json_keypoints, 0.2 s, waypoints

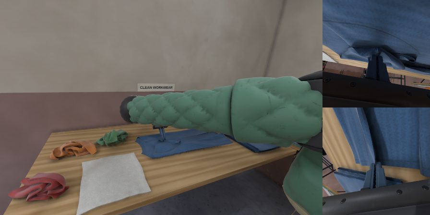R 771 -319 38, -53 0 -85, 85 0 -53, 2. L 819 184 48, -67 0 -74, 0 -100 0, 3. Base. Camera 9 594 531, 87 -40 -28, -40 -91 7
{"right": {"points": [834.4, -319.2, 139.9, 761.7, -319.1, 43.8, 780.6, -319.1, 32.1]}, "left": {"points": [899.2, 184.5, 137.1, 818.8, 173.1, 48.0, 818.8, 195.7, 47.9]}, "base": [0.0, 0.0, 0.000]}

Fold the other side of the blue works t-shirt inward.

{"right": {"points": [844.6, -318.9, 134.6, 770.2, -318.8, 39.9, 786.9, -318.9, 28.9]}, "left": {"points": [918.5, 185.1, 126.9, 836.1, 175.0, 39.7, 836.0, 195.0, 39.8]}, "base": [0.1, 0.0, 0.000]}
